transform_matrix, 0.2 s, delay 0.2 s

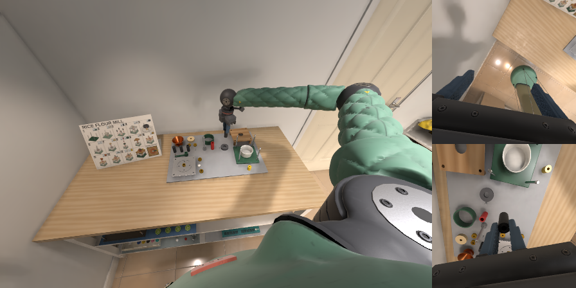R 718 -393 254, 0 0 -100, -100 -5 0, 20. L 588 557 633, 0 0 -100, 0 -100 0, 110. Base. Head -26 45. Camera 135 -35 812, 63 -31 -71, -44 -90 0
right matrix: 0.054 -0.999 0.003 0.718 -0.999 -0.054 -0.001 -0.393 0.001 -0.003 -1.000 0.254; gripper: 0.020
left matrix: 1.000 0.000 -0.001 0.588 0.000 -1.000 -0.002 0.557 -0.001 0.002 -1.000 0.633; gripper: 0.110
base: 0.000 0.000 0.000
head: -0.457 0.779

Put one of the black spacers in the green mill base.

right matrix: 0.054 -0.999 0.000 0.656 -0.999 -0.054 -0.001 -0.468 0.001 0.000 -1.000 0.244; gripper: 0.000
left matrix: 1.000 0.000 -0.001 0.588 0.000 -1.000 0.000 0.556 -0.001 0.000 -1.000 0.633
